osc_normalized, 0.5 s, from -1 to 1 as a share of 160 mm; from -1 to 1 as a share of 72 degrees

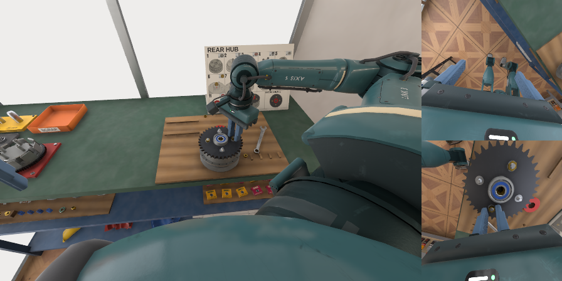R 338 -339 120, 0 0 -100, 100 4 0, 18. L 377 177 261, 0 0 -100, 0 -100 0, 110. Base. Head -38 47. Camera 92 -49 487, 54 -42 -73, -61 -79 0

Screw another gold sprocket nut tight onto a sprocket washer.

[0.001, -0.001, 0.011, 0.000, -0.001, 0.799, 0.67, 0.000, 0.000, 0.000, 0.000, 0.000, 0.000, -1.00, 0.000, 0.000, 0.000, 0.000, 0.000]
